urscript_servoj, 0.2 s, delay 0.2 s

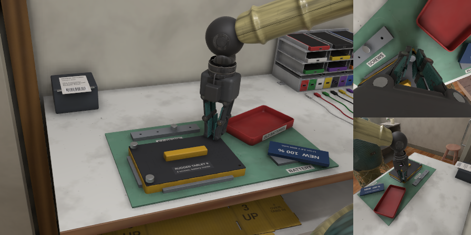R joints 137 26 43 106 -52 -64 103, 702 -96 48, 0 0 -100, -77 -64 0, 13. Torso joints 392. Camera -31 285 513, 82 -31 -47, -33 -94 5
servoj([2.3963, 0.4573, 0.7549, 1.8549, -0.9032, -1.1113, 1.7989])
rq_move(226)
set_torso([0.392])

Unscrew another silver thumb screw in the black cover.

servoj([2.2896, 0.5442, 0.9105, 1.8560, -1.0284, -1.2199, 0.9807])
rq_move(239)
